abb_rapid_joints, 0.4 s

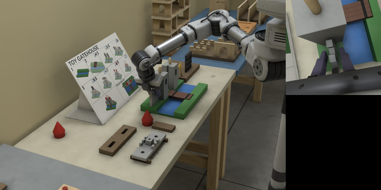R joints 38 100 -106 104 -101 96 145, 742 -1 77, 9 -48 -87, -98 -19 0, 30. Torso joints 665. Base. Camera -174 1211 839, 56 -69 -45, -79 -62 -4
MoveAbsJ [37.5,100.0,-105.8,104.4,-100.6,96.4,145.5], vmax, fine, tool0;
g_MoveTo 30.4;
Set_torso [665.1];
Set_base [0.0,0.0,0.0];

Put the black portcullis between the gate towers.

MoveAbsJ [38.6,103.1,-102.4,105.0,-97.3,98.5,144.0], vmax, fine, tool0;
Set_base [0.0,-0.1,0.0];
